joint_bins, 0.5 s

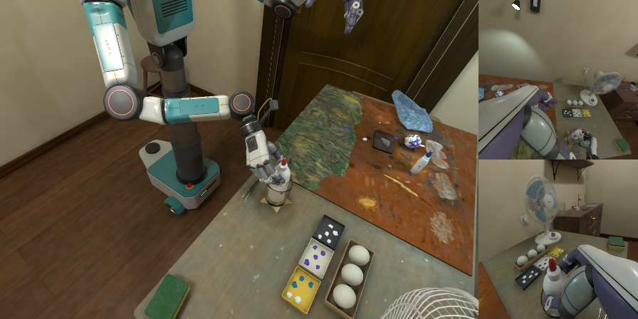R joints 29 27 -45 92 -15 -72 133, 625 -190 73, 67 26 -70, 36 -93 0, 45, tips 16 18 122, 21 77 123, 4 78 123, -12 73 119, -28 74 108. L joints 62 29 -31 103 63 -86 80, 574 43 417, -7 -77 -63, -96 -13 27, 93, tips 15 10 122, 21 -103 119, 4 -105 123, -13 -106 119, -28 -102 98. Torso joints 474. Camera 765 -624 603, -37 56 -74, 82 58 3

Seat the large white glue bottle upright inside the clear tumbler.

128 128 128 128 128 128 128 135 127 112 131 128 139 129 128 135 129 128 132 128 128 130 128 128 128 128 128 128 128 128 255 128 128 128 128 128 128 128 128 128 128 128 128 128 128 128 128
